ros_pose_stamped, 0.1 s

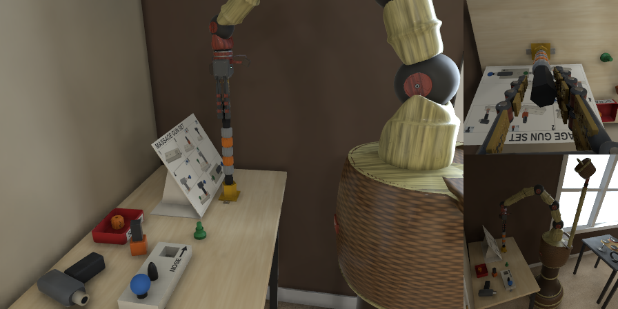R 552 -333 1094, -1 1 -100, 4 100 1, 44. Base. Camera 340 821 1370, 16 -92 -35, -99 -15 -4
pose: {position: {x: 0.5517, y: -0.3326, z: 1.0942}, orientation: {x: -0.022, y: -1.000, z: -0.004, w: 0.003}}
gripper: {position: 0.0435}
base: {forward: 0.0000, left: 0.0000, turn_left: 0.000}

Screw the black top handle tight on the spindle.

pose: {position: {x: 0.5518, y: -0.3326, z: 1.0934}, orientation: {x: 0.207, y: -0.978, z: -0.004, w: 0.004}}
base: {forward: 0.0002, left: 0.0000, turn_left: 0.000}
